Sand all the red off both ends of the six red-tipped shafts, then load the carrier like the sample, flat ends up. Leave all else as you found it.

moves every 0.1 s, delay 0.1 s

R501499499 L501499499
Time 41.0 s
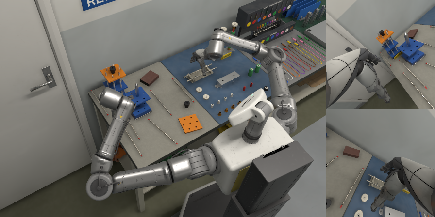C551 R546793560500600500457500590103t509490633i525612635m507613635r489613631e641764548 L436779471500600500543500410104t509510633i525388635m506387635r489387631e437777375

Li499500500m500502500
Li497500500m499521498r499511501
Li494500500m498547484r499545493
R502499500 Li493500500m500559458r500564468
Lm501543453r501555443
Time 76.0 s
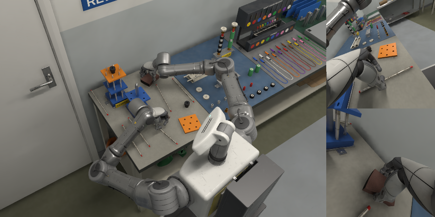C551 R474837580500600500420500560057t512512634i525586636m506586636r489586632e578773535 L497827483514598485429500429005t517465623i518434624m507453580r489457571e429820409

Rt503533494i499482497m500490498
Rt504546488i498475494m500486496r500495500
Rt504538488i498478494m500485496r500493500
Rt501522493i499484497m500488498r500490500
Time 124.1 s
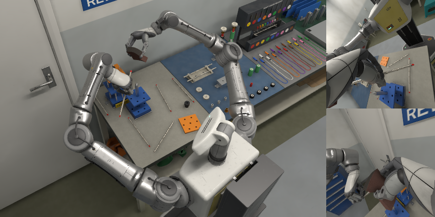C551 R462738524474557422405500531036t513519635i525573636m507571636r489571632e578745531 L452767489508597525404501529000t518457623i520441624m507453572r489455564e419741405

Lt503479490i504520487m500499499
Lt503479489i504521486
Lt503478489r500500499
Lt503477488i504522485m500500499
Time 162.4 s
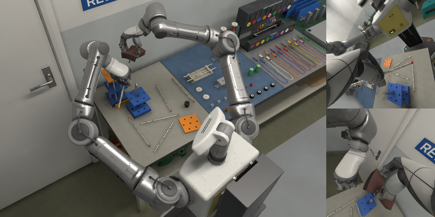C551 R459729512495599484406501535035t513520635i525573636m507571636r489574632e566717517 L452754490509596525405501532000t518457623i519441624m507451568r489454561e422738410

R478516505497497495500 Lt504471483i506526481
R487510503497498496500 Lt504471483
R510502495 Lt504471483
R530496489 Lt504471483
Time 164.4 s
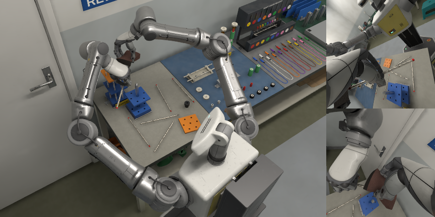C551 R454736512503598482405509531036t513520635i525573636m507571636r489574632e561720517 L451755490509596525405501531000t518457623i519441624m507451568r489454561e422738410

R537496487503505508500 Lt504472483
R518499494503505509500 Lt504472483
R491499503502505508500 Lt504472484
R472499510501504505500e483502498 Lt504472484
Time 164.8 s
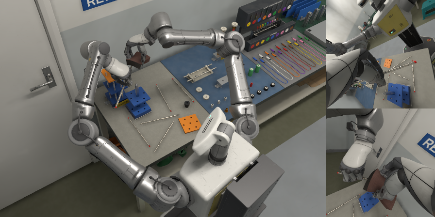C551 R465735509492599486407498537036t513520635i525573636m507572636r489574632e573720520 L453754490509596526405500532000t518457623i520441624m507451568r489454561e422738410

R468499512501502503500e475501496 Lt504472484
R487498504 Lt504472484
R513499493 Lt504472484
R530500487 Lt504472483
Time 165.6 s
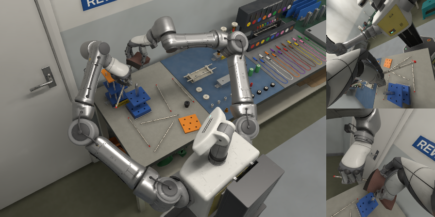C551 R465735509486598488409491540036t513520635i525573636m507572636r489574632e577720521 L452754490509596526405500532000t518457623i520441624m507451568r489454561e422738410

R468497512500500500500 Lt504472484
R487498504e486499497 Lt504472484
R513499494 Lt504472484
R530500487 Lt504472483
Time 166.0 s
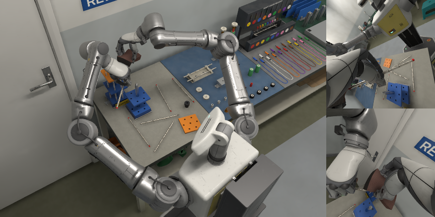C551 R454735513487598487409493540036t513520635i525573636m507571636r489574632e568721519 L451755490509596525405501531000t518457623i519441624m507451568r489454561e422738410

R533501486 Lt504472483
R514500493 Lt504472483
R490498504 Lt504472484
R481491508499499497500 Lt504472484
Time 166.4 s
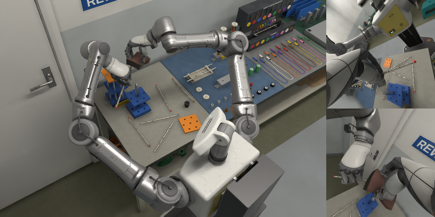C551 R464735509485598488409491540036t513520635i525573636m507572636r489574632e577720521 L452754490509596526405500532000t518457623i520441624m507451568r489454561e422738410

R489482506499498495500 Lt504472484
R500483506494496497500 L501499498500494498500t504472484
R506493510486496500500 L503498498499486496500t504472484
R506505514482497503500 L502498499498475494500t504472484
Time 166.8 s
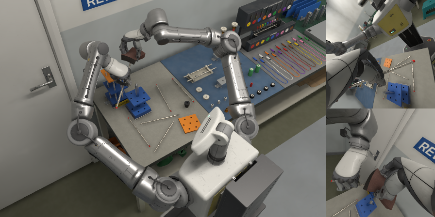C551 R459731512490598484407497537036t513520635i525573636m507571636r489574632e569719519 L451754490509596526404501529000t518457623i519441624m507451568r489454561e422738409

R505509514482499505500e508519512 L500499500497467491500t504472484
R504509511482500507500 L500499499497461489500t504472484e482500461
R505509510482500507500 L500499497497458488500t504472484
R506510511482500507500 L501498497497456488500t504472484
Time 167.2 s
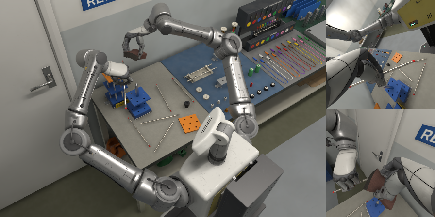C551 R461734517484589456406501535036t513520635i525573636m507571636r489574632e574729525 L452754490509596525403514479000t518457623i519441624m507451568r489454561e414738392

R506511512482500507500 L501499498497456488500t504472484e492486456
R505512512481500508500 L501499499497456488500t504472484
R505513511481500508500 L501498499497456488500t504472484
R505514509481500507500 L501498499497456488500t504472484e510470469
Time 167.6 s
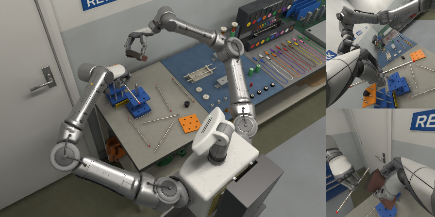C551 R462737520477575438406500535036t513520635i525573636m507571636r489574632e578736529 L452754490509596525431524432000t518457623i519441624m507451568r489454561e413733379

R504514508481500507500 L501498499497457488500t504472484
R503510505486500505500 L502498498499469492500t504472484
L502498498500485496500t504472484
Lt504472484
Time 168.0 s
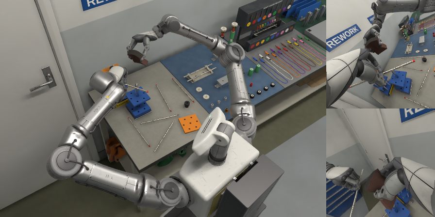C551 R464742524471555421406501535036t513520635i525573636m507571636r489574632e581748532 L452754490509596526482527406000t518457623i519441624m507451568r489454561e417722368

Lt504472484
Lt504472484
L501499499t504472484
Lt503472484
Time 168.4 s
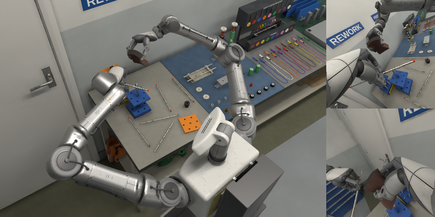C551 R463742523471554421406501535036t513520635i525573636m507571636r489574632e581748533 L452754490509596526485528405000t518457623i519441624m507451568r489454561e417722368

L501500500t503472484
Lt503472484
Lt503472484
Lt503472484
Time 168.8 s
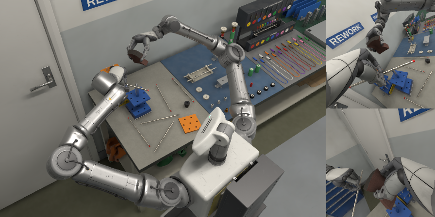C551 R463742523471554421406501535036t513520635i525573636m507571636r489574632e581748533 L452754490509596526485528405000t518457623i519441624m507451568r489454561e417722368

Lt503472484
R501502499498500501500 L501499499499495499500t503472484
R501508501491500504500 L501499499498480495500t503472484
R502513503485500506500 L501499499497465491500t503472484
R503516503482500507500 L502499499496457489500t503472484
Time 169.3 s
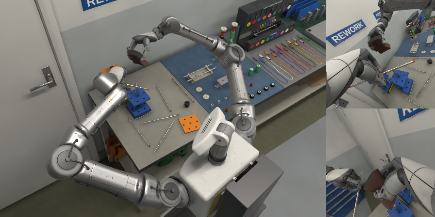C551 R463743523470550419406501535036t513520635i525573636m507571636r489574632e582750533 L452754490509596526496526404000t518457623i519441624m507451568r489454561e418720368

R503516502481500508500e505532505 L502499500496456488500t503472484e515480518
R502516502481500508500e501537505 L501498499496456489500t503472484
R501515503481500507500e499544503 L501498499496456489500t503472484
R501514502482500507500e496550501 L501499499496458490500t503472484
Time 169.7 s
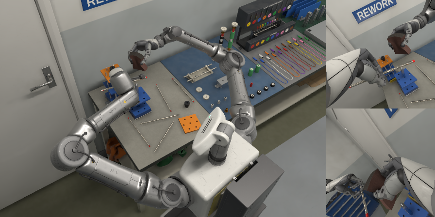C551 R464749524466524409406500535036t513520635i525573636m507571636r489574632e585763535 L452754490510596526555517418000t518457623i519441624m507451568r489454561e424713373

R502512503483500506500e496549499 L501499499496461491500t503472484
R502510502486500505500e493542498 L501499498496468492500t503472484
R500507499489500504500e492535497 L501498498497477494500t503472483
R496505488490500504500e491533496 L500499498498487497500t503472483
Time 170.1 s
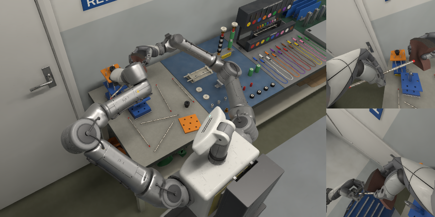C551 R464753526465497406406500535036t513520635i525573636m507571636r489574632e584785535 L452754490509596527592502462000t518457623i519441624m507451568r489454561e434703385

R490501482489500504500e488533494 Lt503472484
R480500486489499505500e476525494 Lt503472484
R478500493490499504500e475518494 Lt503472484
R496500494 Lt503472484
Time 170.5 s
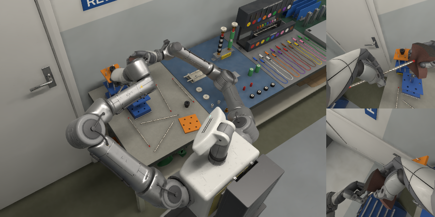C551 R459754522467481408406500534036t513520635i525573636m507571636r489574632e577795533 L452754490509596526595500469000t518457623i519441624m507451568r489454561e435703386

R518499490498501501500 Lt503472483
R531498487 Lt503472483
R525498489e518512498 Lt503472483
R502499498e494511497 Lt503472483
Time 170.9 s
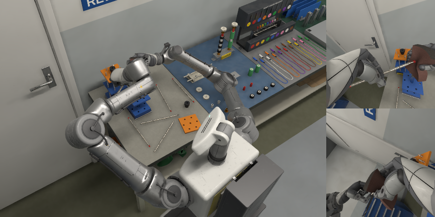C551 R466754519466478409406500535036t513520635i525573636m507571636r489574632e587798533 L453754490509596526595500468000t518457623i520441624m507451568r489454561e435703386

R480500506 Lt503472484
R469499509 Lt503472484
R476499506 Lt503472484
R499498498 Lt503472484
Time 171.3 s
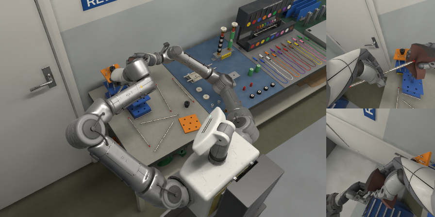C551 R460754521467478408406500534036t513520635i525573636m507571636r489574632e578799532 L452754490509596526595500468000t518457623i519441624m507451568r489454561e435703386

R520498490 Lt503472483
R531498487 Lt503472483
R524499490 Lt503472483
R502500499 Lt503472484
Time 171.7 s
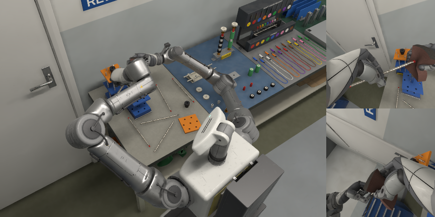C551 R466753518466478409406500535036t513520635i525573636m507571636r489574632e586800532 L453754490509596526595500468000t518457623i520441624m507451568r489454561e435703386

R480500506 L498500499t503472484
R469500509e466495499 Lt503472484
R476499506501499499500 Lt503472484
R499497498504500498500 Lt503472484
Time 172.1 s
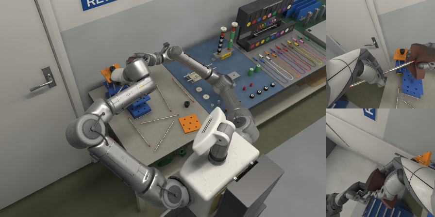C551 R460754521467478408406500534036t513520635i525573636m507571636r489574632e578799532 L452754490509596526595500468000t518457623i519441624m507451568r489454561e435703386

R520496490509501497500 Lt503472483
R530495486513501496500 Lt503472483
R524495488515500494500 Lt503472483
R501496497516500494500 Lt503472484
